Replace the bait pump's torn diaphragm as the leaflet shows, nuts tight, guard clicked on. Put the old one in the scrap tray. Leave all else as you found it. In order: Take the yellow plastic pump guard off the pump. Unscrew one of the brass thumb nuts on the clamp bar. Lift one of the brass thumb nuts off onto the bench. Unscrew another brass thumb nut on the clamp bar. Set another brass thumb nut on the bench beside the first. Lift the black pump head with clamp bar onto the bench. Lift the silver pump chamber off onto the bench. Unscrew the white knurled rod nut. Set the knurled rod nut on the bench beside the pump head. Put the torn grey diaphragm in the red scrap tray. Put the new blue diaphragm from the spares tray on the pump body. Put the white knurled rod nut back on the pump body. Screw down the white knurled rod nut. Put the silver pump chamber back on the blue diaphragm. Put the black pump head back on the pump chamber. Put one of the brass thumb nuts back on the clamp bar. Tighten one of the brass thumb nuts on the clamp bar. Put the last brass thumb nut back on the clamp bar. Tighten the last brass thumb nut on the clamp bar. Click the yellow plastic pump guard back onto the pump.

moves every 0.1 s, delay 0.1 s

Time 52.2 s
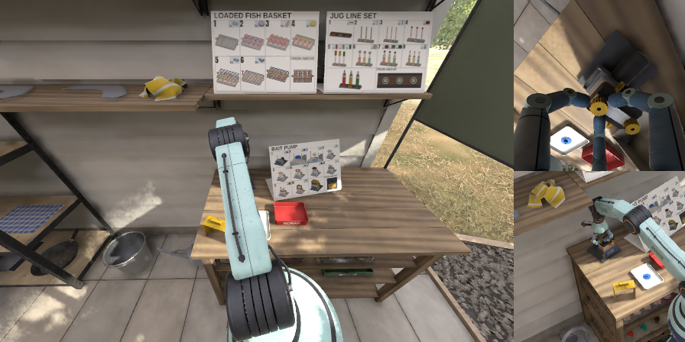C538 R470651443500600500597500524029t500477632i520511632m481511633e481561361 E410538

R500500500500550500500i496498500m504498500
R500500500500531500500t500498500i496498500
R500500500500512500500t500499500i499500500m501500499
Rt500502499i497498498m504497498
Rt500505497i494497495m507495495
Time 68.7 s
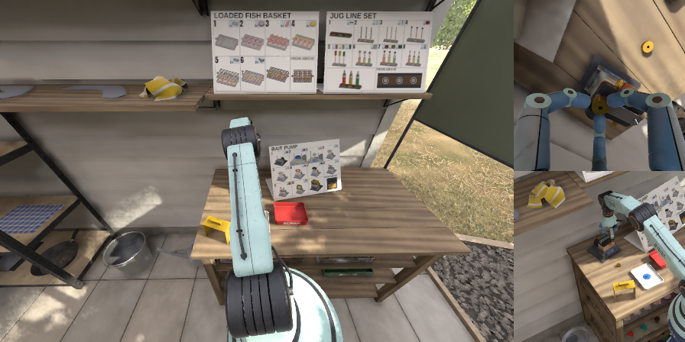C538 R486651447500600500401500487027t500477631i519510632m482511632e489563363 E410538

R500501500500552500500
R500501500499553500500
R500500500499552500500
R500500500500553500500i501501500
R500500500500552500500
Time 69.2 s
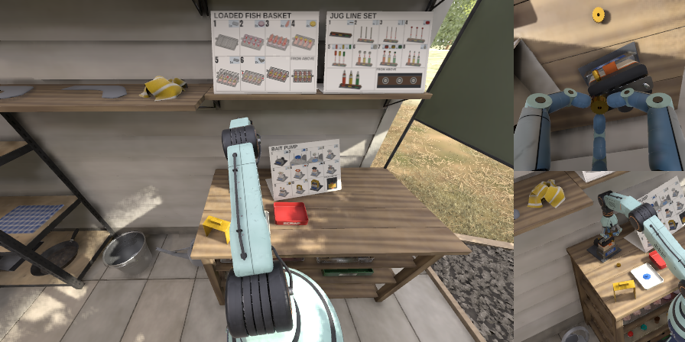C538 R486651447500600500434500576027t500478632i519510632m481511632e489564363 E410538

R500500500500552500500t500499501m499500501
R500500500500552500500
R500500500500553500500
R500500500500552500500i500501500
R500500500500553500500
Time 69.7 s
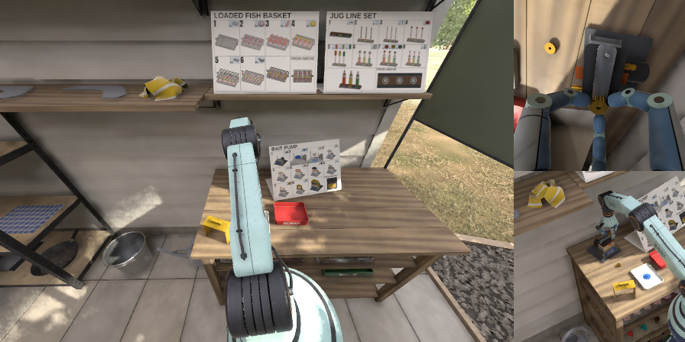C538 R486651447500600500527500596029t500477633i520511632m480511633e489563363 E410538

R500500500500553500500
R500500500500552500500
R500500500499552500500
R500500500499552500500
R500500500500553500500
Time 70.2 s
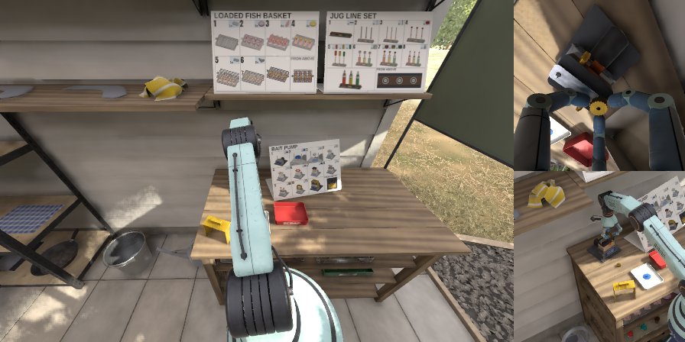C538 R486651447500600500595500531029t500477633i520511632m480511633e489564364 E410538

R500500500500553500500
R500500500500552500500
R500500500500552499500
R500500500500552499500t500505500i496498500m505498500
R500500500500553500500
